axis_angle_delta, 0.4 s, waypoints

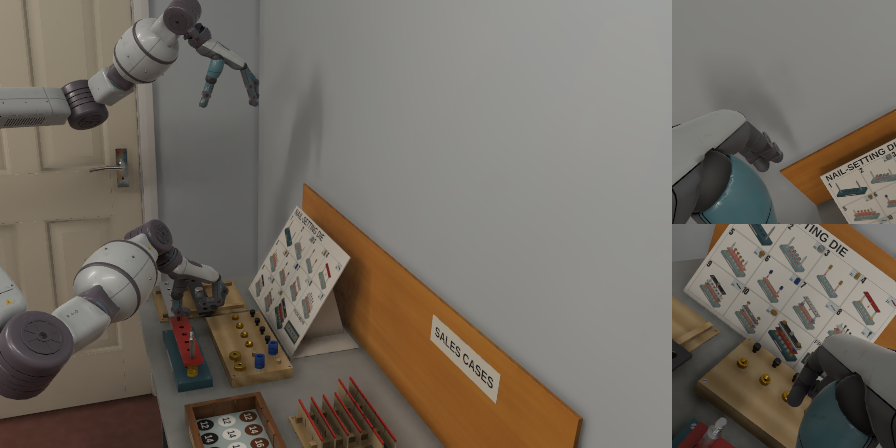R 630 -156 110, 4 0 -100, 100 2 4, 31, tips 24 23 137, 24 94 140, 8 54 93. L 800 131 587, 0 0 -100, -100 0 0, 119, tips 22 14 152, 30 -130 154, 6 -130 154. Base. Camera 236 -1608 888, 44 83 -34, 89 -45 5

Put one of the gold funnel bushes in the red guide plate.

right position: 3.9 2.8 -0.6; rotation: 0.04 -0.07 1.00 6.2; gripper: 1.4; thumb: 0.1 1.2 -0.3; index: 0.2 -0.9 -0.5; middle: 0.0 0.0 0.0
left position: 0.0 0.0 0.0
base: 0.0 0.0 0.0
